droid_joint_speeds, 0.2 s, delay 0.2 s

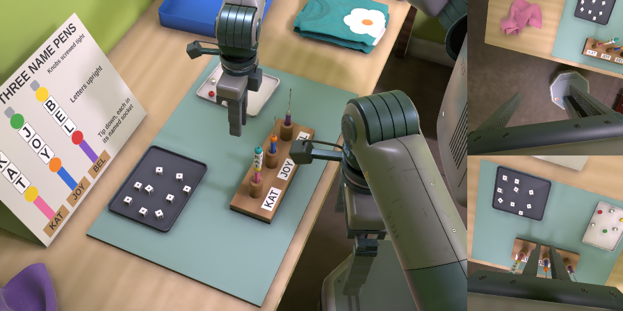R joints 111 29 -109 113 -76 76 -85, 534 -100 151, -1 0 -100, -27 -96 0, 23. L joints 132 62 -94 133 127 -101 73, 363 299 332, 0 0 -100, 0 -100 0, 128. Torso joints 624. Base. Camera 513 771 1098, 2 -64 -77, -100 -3 0

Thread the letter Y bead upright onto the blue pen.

[-0.39, -0.33, 0.00, -0.73, -0.18, -0.07, -0.83, 0.82, 0.00, 0.00, 0.00, 0.00, 0.00, 0.00, 0.01, 0.00, 0.000, 0.000, 0.000, 0.00]
